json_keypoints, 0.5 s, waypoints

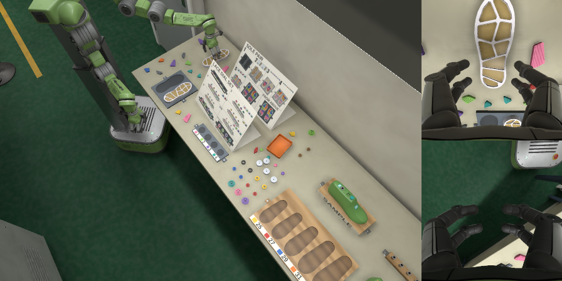R 321 -434 61, 0 0 -100, 0 100 0, 36, tips 18 -28 130, 18 24 129, -18 24 129, -18 -24 129. L 635 138 66, 0 0 -100, 69 -72 0, 78, tips 18 47 147, 18 -47 147, -18 -46 147, -18 47 147. Base. Camera 996 -1274 1593, -15 46 -88, 98 17 -8
{"right": {"points": [321.4, -434.7, 180.9, 321.1, -462.6, 60.9, 321.1, -406.3, 61.0], "thumb": [18.4, -28.0, 130.2], "index": [18.4, 24.2, 129.3], "middle": [-18.4, 24.2, 129.3], "ring": [-18.4, -24.2, 129.3]}, "left": {"points": [635.6, 138.6, 185.6, 668.9, 102.9, 65.6, 601.4, 173.5, 65.6], "thumb": [18.4, 46.8, 146.6], "index": [18.4, -47.0, 146.5], "middle": [-18.4, -46.5, 146.7], "ring": [-18.4, 47.3, 146.6]}, "base": [0.0, 0.0, 0.000]}

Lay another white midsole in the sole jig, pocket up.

{"right": {"points": [321.5, -434.4, 180.9, 321.4, -465.2, 60.9, 321.3, -403.4, 60.9], "thumb": [18.4, -29.8, 130.3], "index": [18.4, 29.2, 130.7], "middle": [-18.4, 29.2, 130.7], "ring": [-18.4, -29.2, 130.7]}, "left": {"points": [637.4, 134.8, 139.9, 672.7, 100.2, 20.0, 603.0, 169.7, 19.8], "thumb": [18.4, 47.0, 146.7], "index": [18.4, -47.6, 146.5], "middle": [-18.4, -47.1, 146.6], "ring": [-18.4, 46.9, 146.6]}, "base": [0.1, 0.0, 0.000]}
